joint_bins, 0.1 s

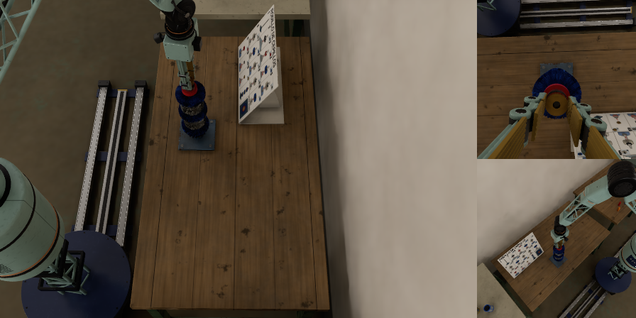R joints 50 43 109 -1 28 -129, 507 -564 380, -1 0 -100, 98 -18 -1, 36. Torso joints 341. Base. Camera -522 -760 1712, 47 1 -88, 1 -100 -1

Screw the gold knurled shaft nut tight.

128 128 129 128 127 136 41 128 128 128 128
